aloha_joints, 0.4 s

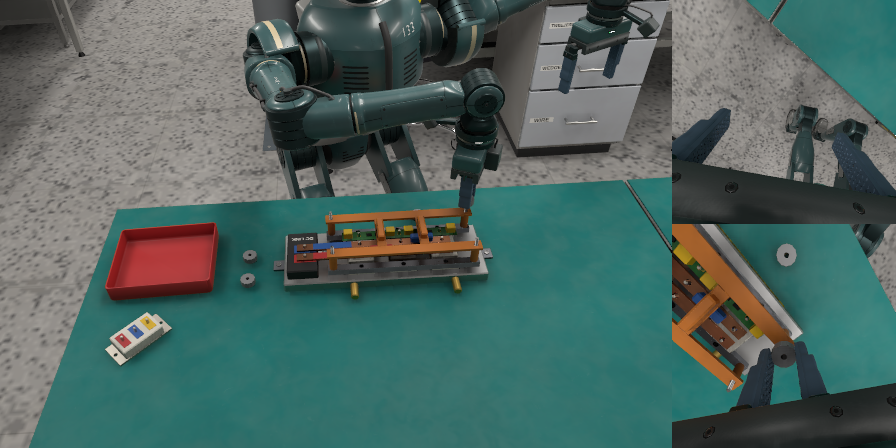R joints 100 12 -86 80 -81 97 -155, 480 -7 108, 0 0 -100, -68 73 0, 24. L joints 146 69 -120 111 116 -105 45, 360 340 198, 0 -1 -100, 8 -100 1, 110. Torso joints 244. Base. Camera 1143 -520 780, -69 27 -67, 40 92 -4
[2.551, 1.208, -2.095, 1.934, 2.024, -1.833, 0.778, 1.00, 1.744, 0.215, -1.503, 1.391, -1.417, 1.701, -2.701, 0.22, 0.244, 0.000, 0.000, 0.000]

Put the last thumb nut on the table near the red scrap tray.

[2.551, 1.206, -2.095, 1.934, 2.025, -1.833, 0.779, 1.00, 1.821, 0.299, -1.463, 1.416, -1.355, 1.781, -2.536, 0.17, 0.244, 0.000, 0.000, 0.000]
